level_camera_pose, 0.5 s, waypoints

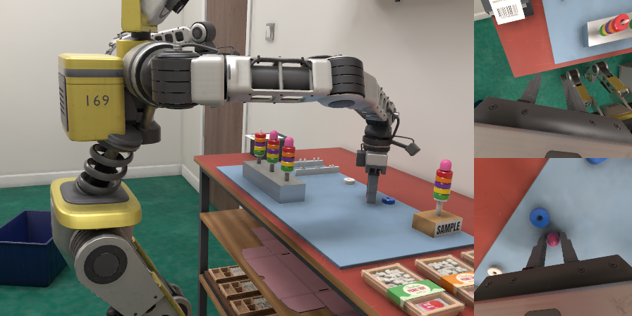R 349 362 1078, 0 100 0, -23 0 -97, 27. L -63 181 1378, 18 98 -1, -6 0 -100, 44. Base. Camera 386, 1 25 97, 100 -4 0
R587590520500600500477500403027 L484545594518598499494500400044 B500500500

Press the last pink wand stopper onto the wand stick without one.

R586584521499600500477499403000 L484545594519598498493499400044
